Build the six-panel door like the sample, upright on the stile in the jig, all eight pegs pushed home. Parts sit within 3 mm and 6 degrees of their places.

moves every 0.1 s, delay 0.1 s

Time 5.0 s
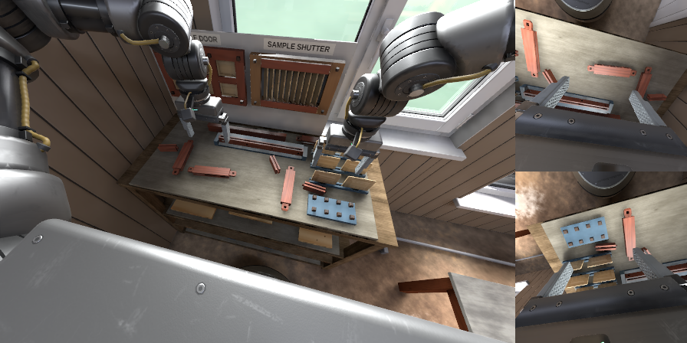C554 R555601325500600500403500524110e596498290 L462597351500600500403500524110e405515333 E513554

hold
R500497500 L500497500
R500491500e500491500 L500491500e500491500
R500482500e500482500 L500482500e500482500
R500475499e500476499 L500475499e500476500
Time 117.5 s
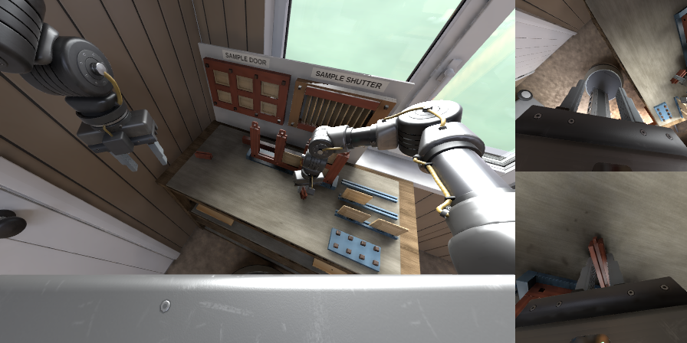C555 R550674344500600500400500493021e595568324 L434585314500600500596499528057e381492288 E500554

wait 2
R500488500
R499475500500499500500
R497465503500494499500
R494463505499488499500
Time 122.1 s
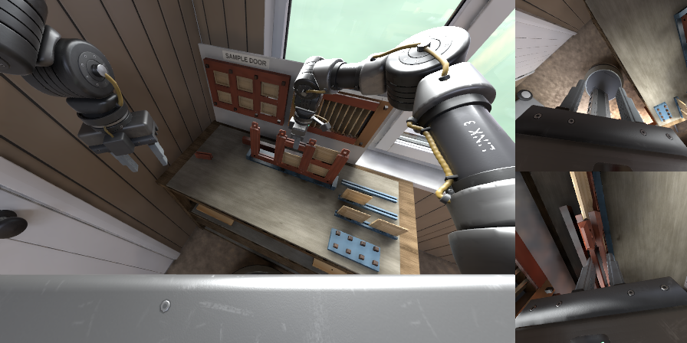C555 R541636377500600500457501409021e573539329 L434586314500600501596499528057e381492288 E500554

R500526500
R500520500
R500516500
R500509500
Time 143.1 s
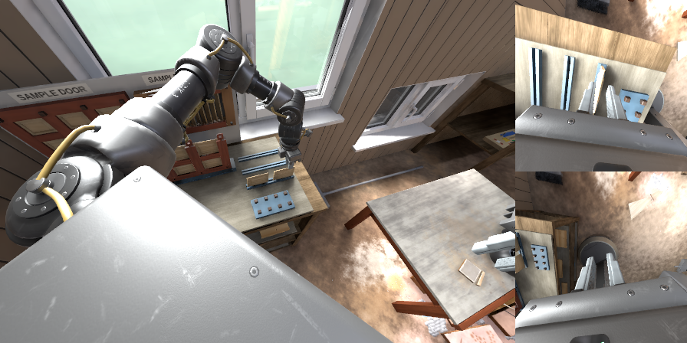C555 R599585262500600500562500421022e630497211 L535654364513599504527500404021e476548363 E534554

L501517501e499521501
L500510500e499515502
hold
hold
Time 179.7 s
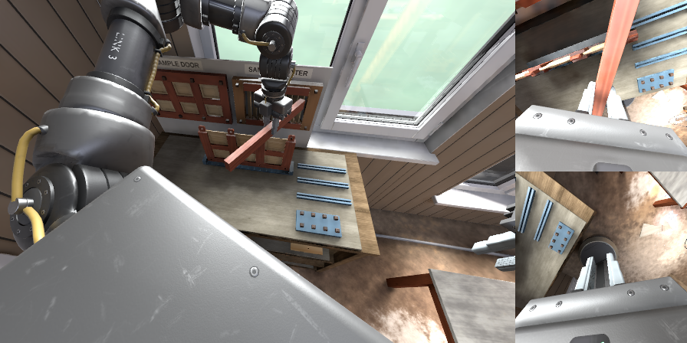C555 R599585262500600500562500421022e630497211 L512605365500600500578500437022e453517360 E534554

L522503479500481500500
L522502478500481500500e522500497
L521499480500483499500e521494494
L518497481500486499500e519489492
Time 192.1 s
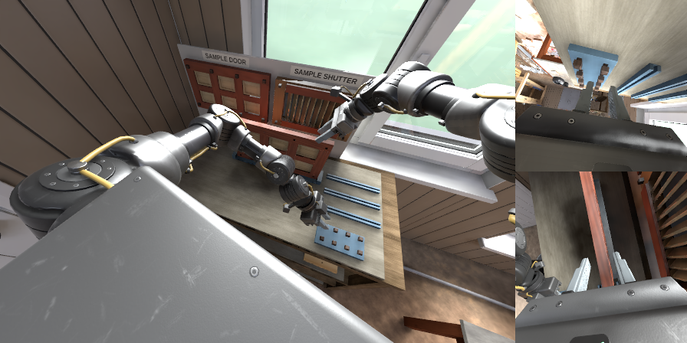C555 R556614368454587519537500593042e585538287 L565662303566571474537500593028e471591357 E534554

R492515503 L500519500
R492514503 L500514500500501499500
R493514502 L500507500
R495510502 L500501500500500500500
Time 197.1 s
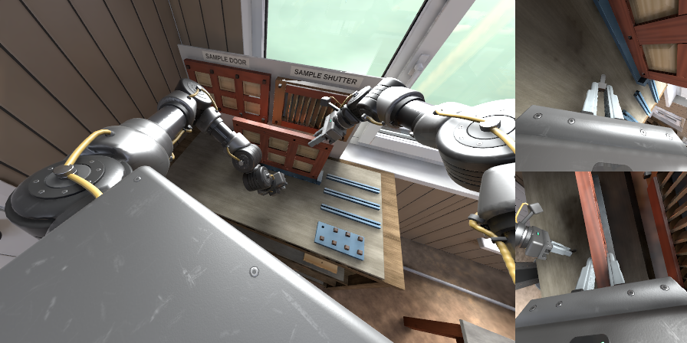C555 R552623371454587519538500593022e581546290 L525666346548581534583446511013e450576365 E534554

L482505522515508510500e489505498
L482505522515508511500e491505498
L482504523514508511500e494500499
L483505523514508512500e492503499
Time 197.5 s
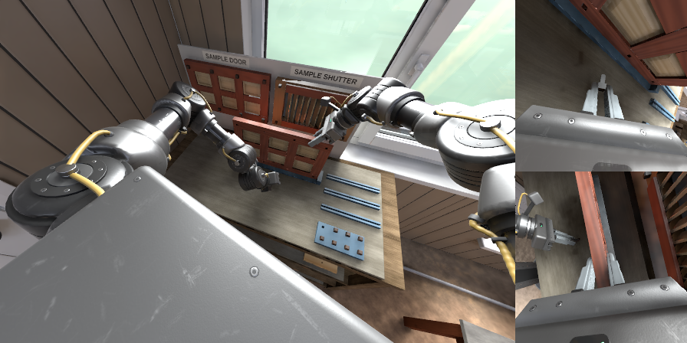C555 R552623371454587519538500593022e581546290 L517668356541578547591460487013e445577365 E534554

L483505523514507513500e493505499
L483505523513507513500e495503499
L484504524512507513500e493501500
L485504524511507512500e496498500
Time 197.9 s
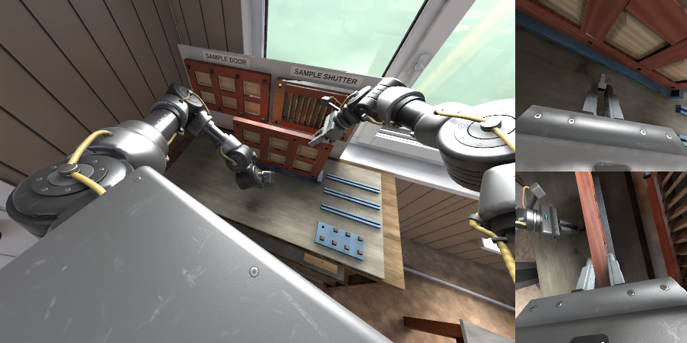C555 R552623371454587519538500593022e581546290 L510669364534575557594479473013e443578364 E534554

L487504524510505511500e501496502
L492503523507503507500e499497501
L496503521503502504500e494500499
L498503514501501502500e492502499
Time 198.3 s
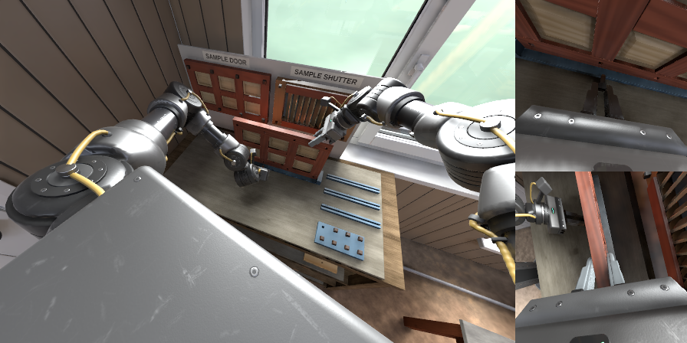C555 R552623371454587519538500593022e580546290 L505671374528571565593497463013e442578364 E534554

Le497501500
hold
L501500501
hold
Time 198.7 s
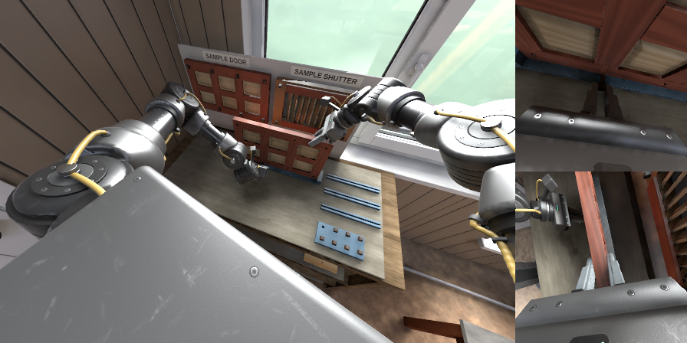C555 R552622371454587519538500593022e581546290 L505671378527571566593499463013e440578364 E534554

hold
hold
L501502502
hold
hold
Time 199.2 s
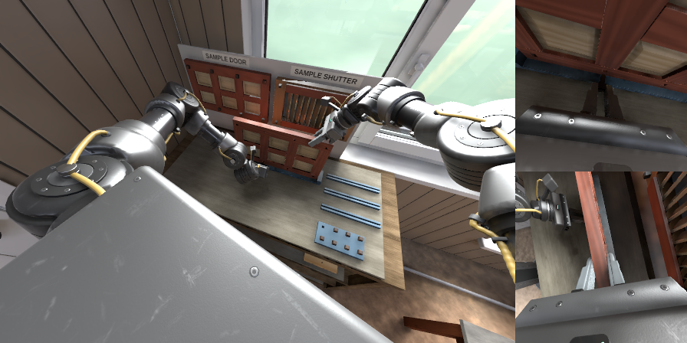C555 R552622371454587519538500593022e581546290 L505671378527571566593499463013e440578364 E534554

hold
L501500501
L502499502
L503500506
L504500510
L505501512
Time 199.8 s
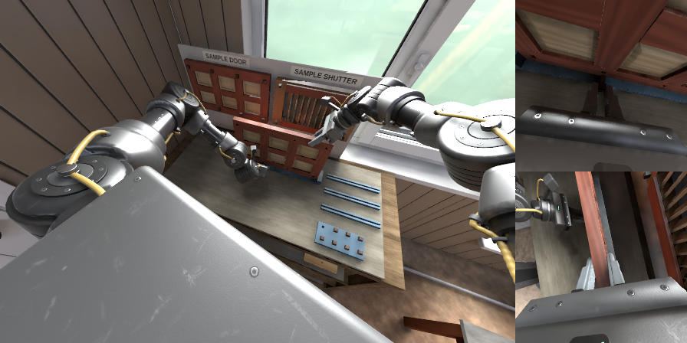C555 R552622371454587519538500593022e581546290 L505671379527571566593499463013e440577364 E534554

L505501513
L506501516
L507501517501500500500
L505501514
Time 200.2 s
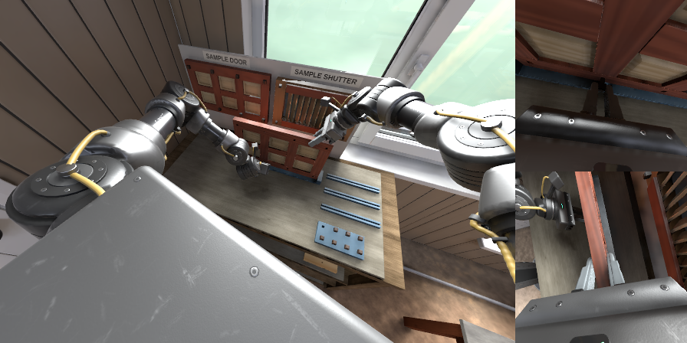C555 R553623371454587519538499593022e581546290 L507671382527571565593499462013e441577365 E534554

hold
hold
L503500507
hold
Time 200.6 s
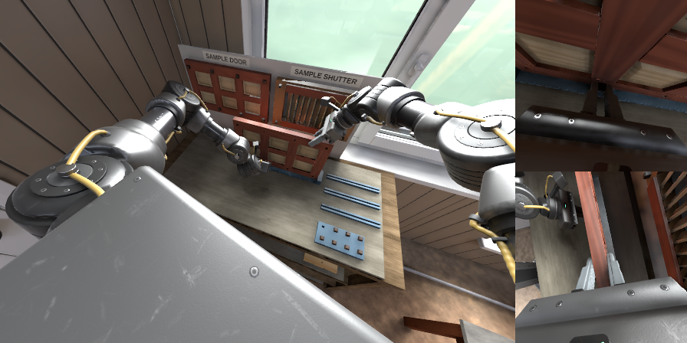C555 R552623371454587519538500593022e581546290 L507671384527571565592500462013e441577365 E534554

hold
L502501505
L501501503501499500510
L501501502501500500506
hold
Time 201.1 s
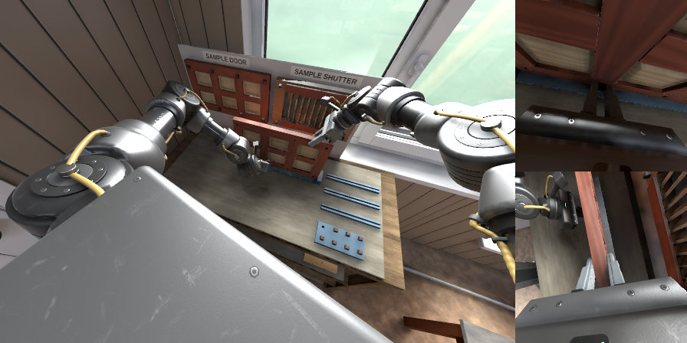C555 R552623371454587519538500593022e581546290 L507671384527571565593500462018e441577365 E534554

hold
L501499500500500500509
L499492493499499499500
L499485484498499498500
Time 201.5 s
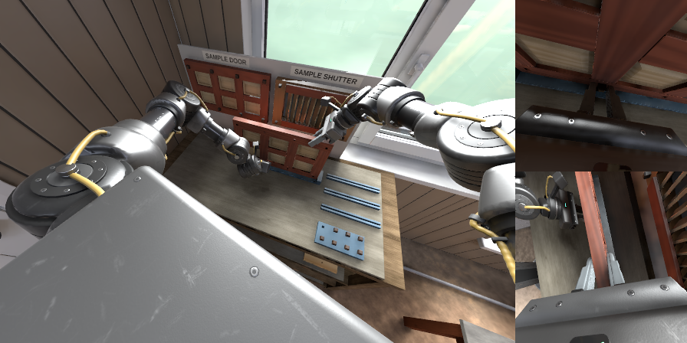C555 R552623371454587519538500593022e581546290 L507671384527571565593500462019e441577365 E534554

L507486477495497493500
L518491474492495489500
L525497474489493486500
L528499476488493486500e508510498
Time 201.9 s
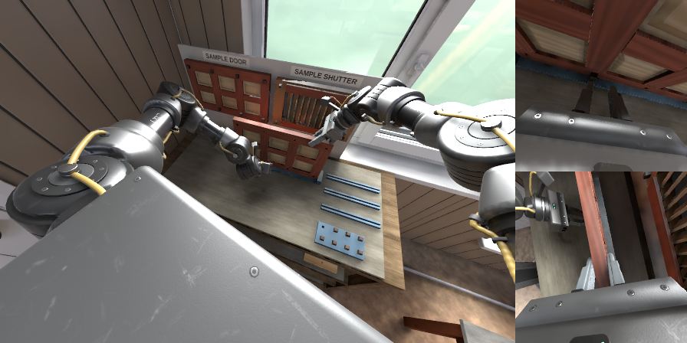C555 R552622371454587519538500593022e581546290 L511665374532573561594486468028e439579364 E534554

L527501477488493487500e510509498
L527500476487492487500e510510498
L525501475486492487500e509510497
L525501476486493488500e509510497
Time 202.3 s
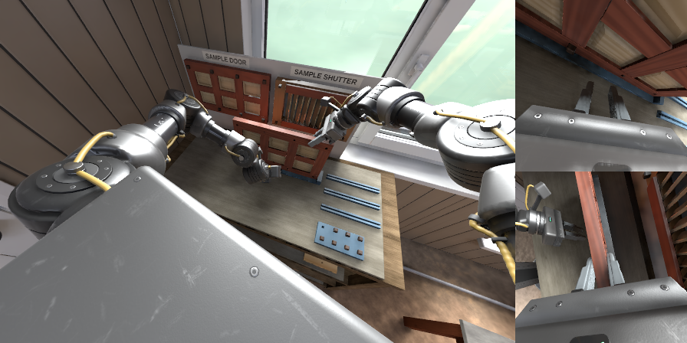C555 R552623371454587519538500593022e581546290 L522665363540576551591463483028e443583363 E534554

L525501475486493489500
L525500475486492489500
L524500474485492490500
L524500474485492490500
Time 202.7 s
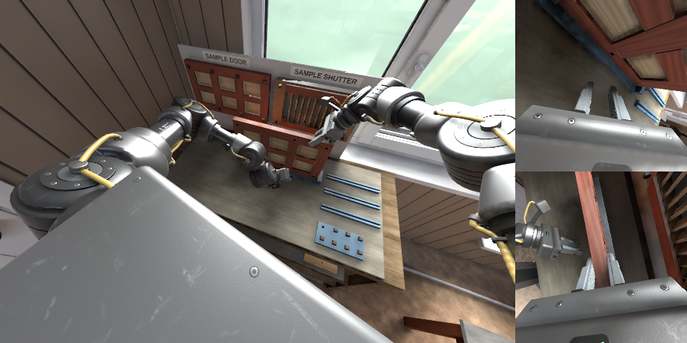C555 R552623371454587519538500593022e581546290 L531665353547578542586449500028e446587361 E534554

L523500474484492491500
L523500473484492491500
L523499472484492492500e514509496
L521499472484492493500e514508496
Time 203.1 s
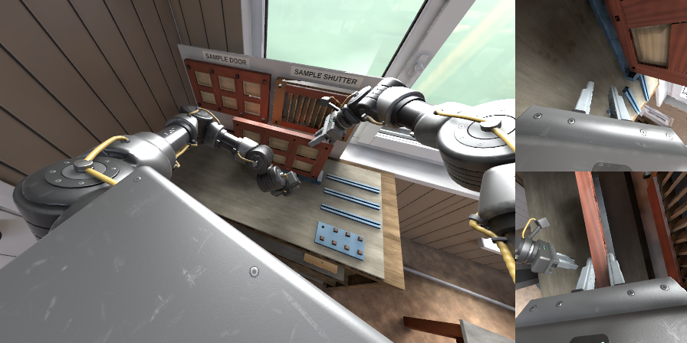C555 R552623371454587519538500593022e581546290 L540664342553580530577440523028e451592359 E534554

L521498472483492493500e514509494
L520499472483492494500e512510494
L520498472483492495500
L520498470482492495500
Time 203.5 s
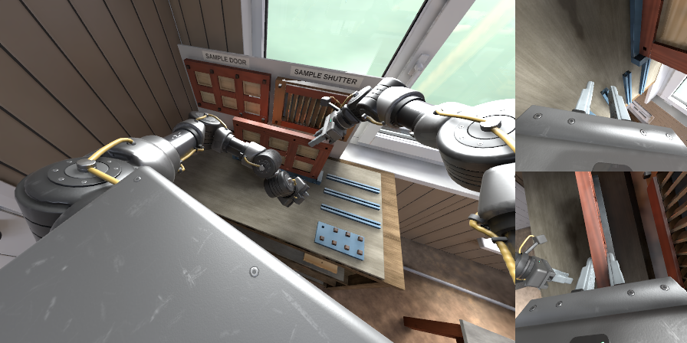C555 R552623371454587519538500593022e581546290 L549664330558580517567441546028e456596357 E534554

L519498470482492495500
L518497470482492496500
L518497470482493497500
L518496470482493497500
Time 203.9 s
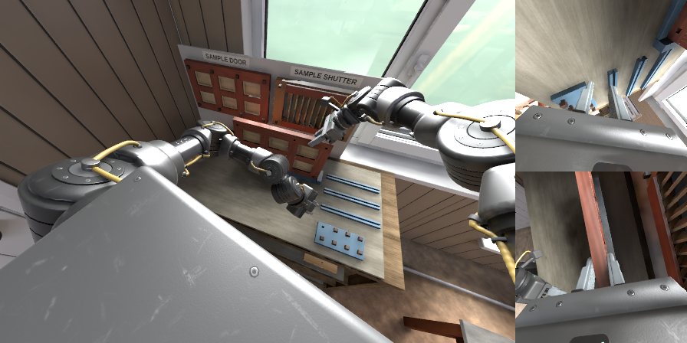C555 R552623371454587519538500593022e581546290 L557662315562578502556454569028e463603353 E534554

L517497469482493498500e514509492
L516496470482493499500
L515496469481493499500
L515497470481493500500
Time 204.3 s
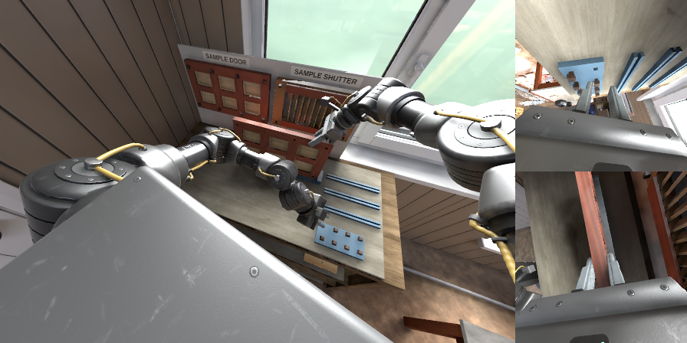C555 R552623371454587519538500593022e581546290 L563661303564576490548470583028e467605350 E534554

L514498472483494500500
L512500475485495500500
L509504481488496501500
L506506486491497501500
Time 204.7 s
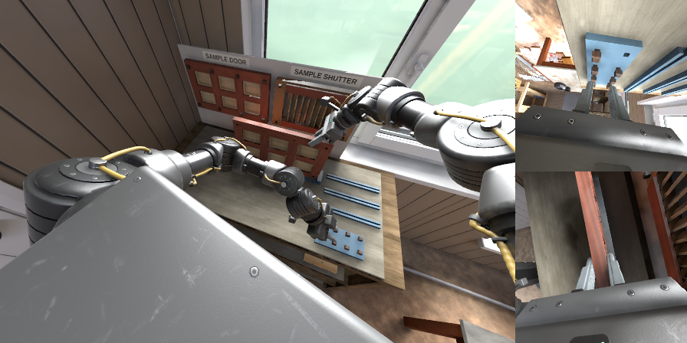C555 R552623371454587519538500593022e580546290 L569660291566572478540492591028e471611345 E534554

L503505494
L501503499
hold
hold
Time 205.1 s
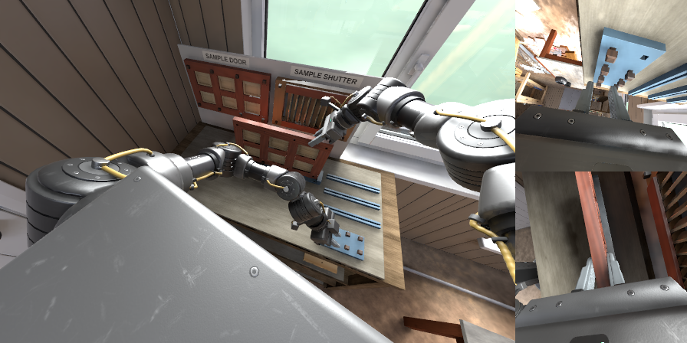C555 R552623371454587519538500593022e581546290 L570661287566571474537500593028e472613342 E534554

L501509501
L501517502
L501520502
L500518501499500499500
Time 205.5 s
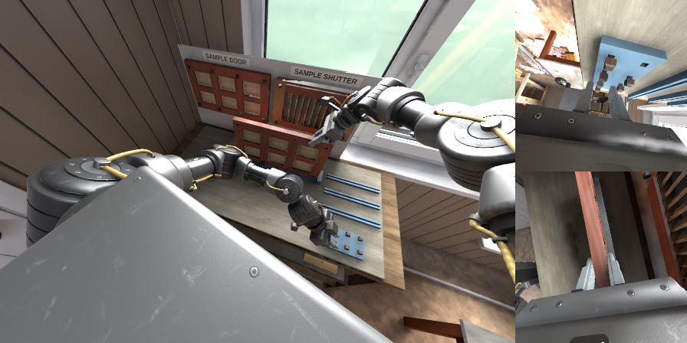C555 R552623371454587519538500593022e581546290 L571667288565571474538500593028e471616340 E534554

L500511501
L500504501500500500500
hold
L501501501500500500472
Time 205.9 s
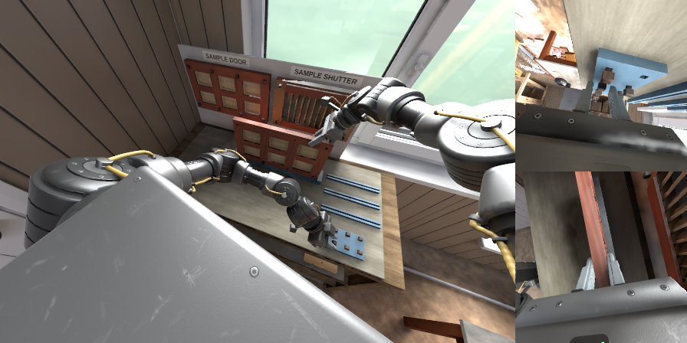C555 R552623371454587519538500593022e581546290 L570669288566570473538500593028e470618339 E534554

hold
hold
L500500501
hold
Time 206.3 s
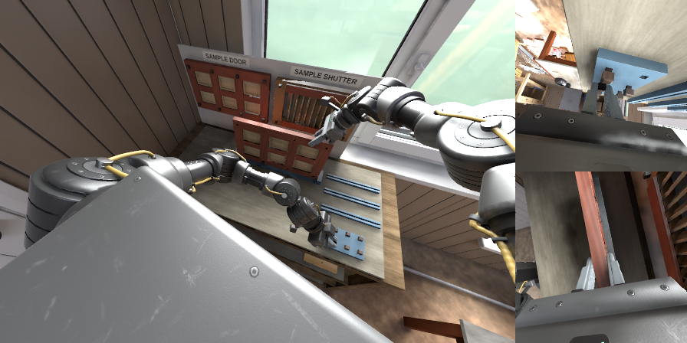C555 R552623371454587519538500593022e581546290 L571669288566570473538500593013e470618339 E534554

hold
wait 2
L500488502e504491507
L499477504502501500500
L494477514507503499500
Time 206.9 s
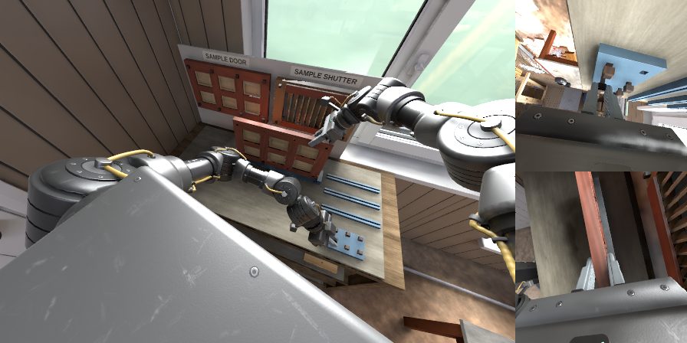C555 R552623371454587519538500593022e581546290 L570666288566570474538499593013e470617340 E534554

L489484525513505498500
L486490532516506497500
L485496533517507497500
L484500533517507498500
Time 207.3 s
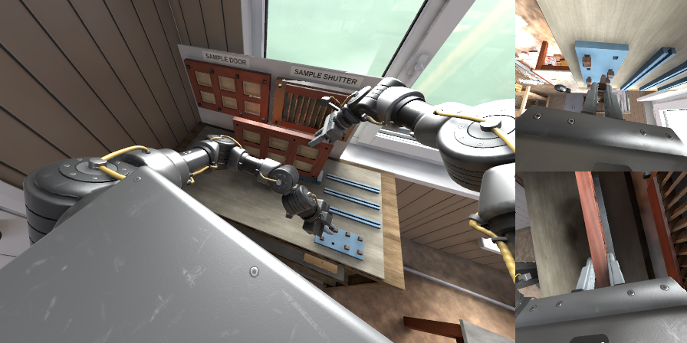C555 R552623371454587519538500593022e581546290 L566660298567572482544481588013e467610347 E534554

L482501534518507499500
L481502533518506500500
L481502533518507500500e479487511
L480503533518507501500e479487510
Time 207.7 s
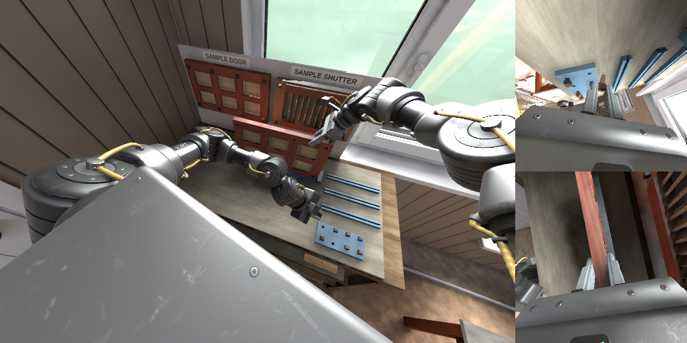C555 R552623371454587519538500593022e581546290 L557660313567574496553456573013e456604353 E534554

L479503533517507501500e477489508
L477504533517506502500e476491506
L476504533517506503500
L475504533517507504500
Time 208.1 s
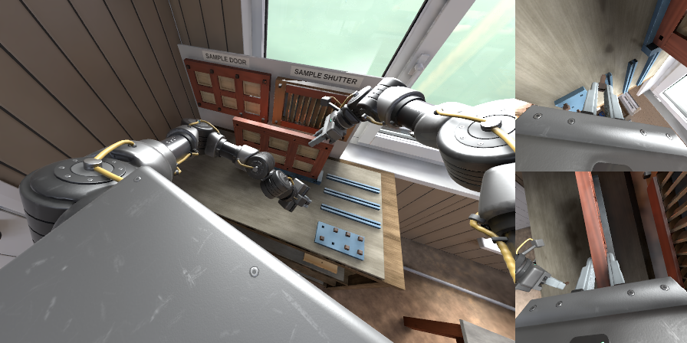C555 R552623371454587519538500593022e581546290 L549661325566575507559443557013e449600355 E534554

L475505532517507505500
L474505532517507505500
L473505531517507506500
L471505531516507507500e476489502
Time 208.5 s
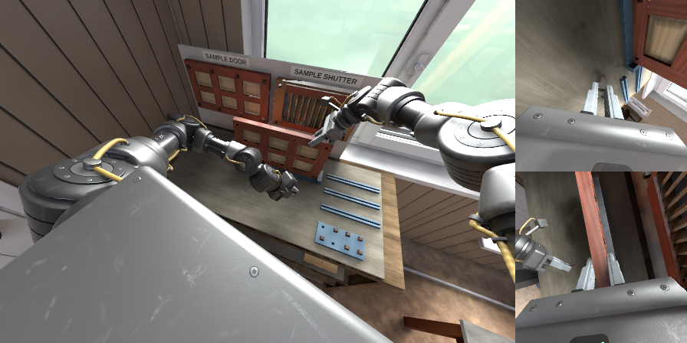C555 R552623371454587519538500593022e581546290 L538662339562576519568435535013e439596357 E534554

L471505530516506507500e477489501
L470505530516506508500
L468506530516507509500
L467505530515507509500
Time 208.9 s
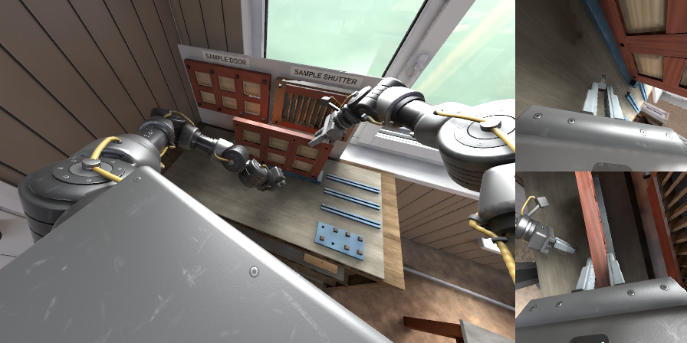C555 R552623371454587519538500593022e581546290 L524665353556576533578439510013e426591357 E534554

L466505529515506510500
L466505528515506510500
L465505528514506511500e478490496
L464505527514506512500e480489497
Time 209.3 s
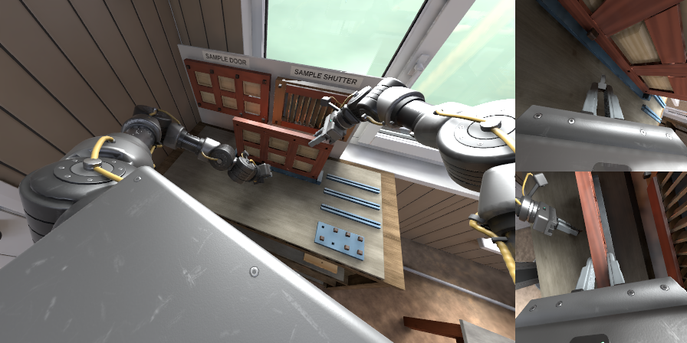C555 R552623371454587519538500593022e581546290 L509667364548576544586451490013e416588355 E534554

L464504527513506512500
L463505526513506513500
L463506525512506514500
L463506525512506514500
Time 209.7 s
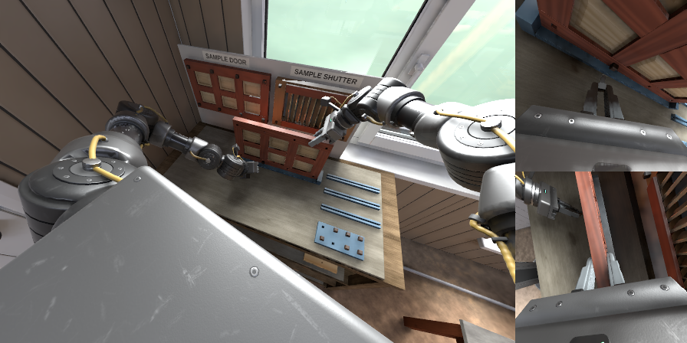C555 R552623371454587519538500593022e581546290 L496668374540574554592468476013e410585354 E534554

L463505525511506514500
L465505524510505513500
L471505522508504511500
L479506520506503509500
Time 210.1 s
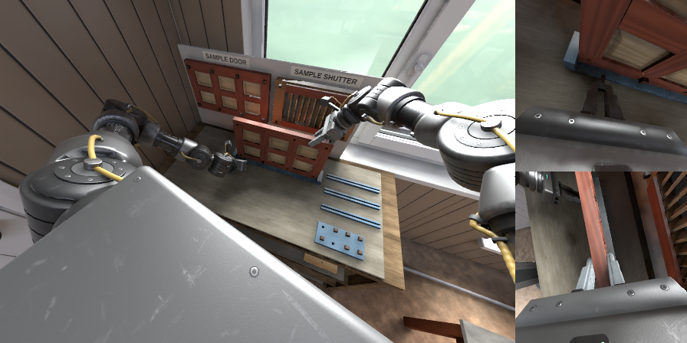C555 R553623371454587519538500593022e581546290 L481670384531572562593490465013e403582351 E534554

L487506517505502507500e501497502
L495504511
hold
hold
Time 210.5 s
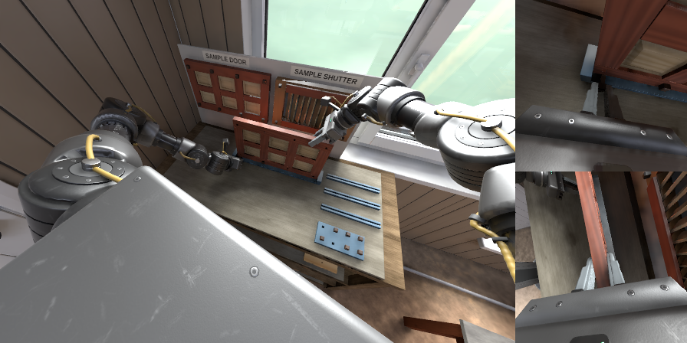C555 R552622371454587519538500593022e581546290 L476671389527570566593499463013e403581351 E534554

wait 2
L501500501
L501499503500500501500
L502499507
L504500510
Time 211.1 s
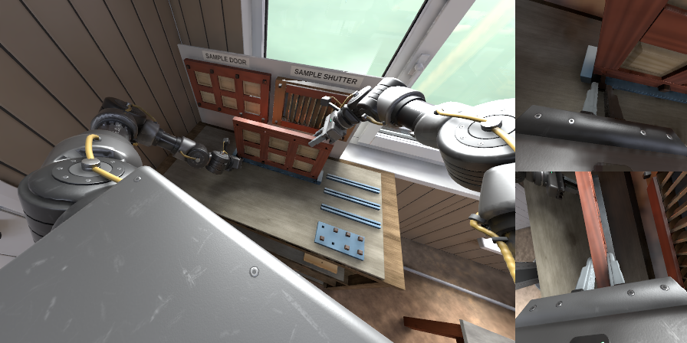C555 R552623371454587519538500593022e581546290 L476671390526571566593500463013e403581352 E534554

L505501512
L505501513
L506500515
R499508500 L506501516
